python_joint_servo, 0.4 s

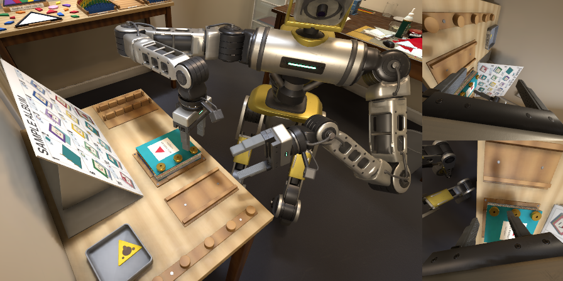R joints 96 69 -88 132 -83 94 167, 323 -244 90, 0 1 -100, 97 -25 0, 62. L joints 39 19 -53 127 25 -57 120, 415 -94 142, 55 -78 -29, 26 -17 95, 110. Torso joints 288. Base. Camera 796 -59 582, -69 -19 -70, -30 95 4
right.servo_j([1.679, 1.199, -1.541, 2.297, -1.450, 1.637, 2.923])
right.gripper.move(0.062)
left.servo_j([0.678, 0.330, -0.926, 2.209, 0.444, -0.998, 2.092])
left.gripper.move(0.110)
torso.move(0.288)
base.move(0.000, 0.000, 0.000)

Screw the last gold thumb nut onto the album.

right.servo_j([1.843, 1.219, -1.451, 2.343, -1.234, 1.764, 2.696])
right.gripper.move(0.084)
left.servo_j([0.680, 0.330, -0.925, 2.209, 0.446, -1.000, 2.092])
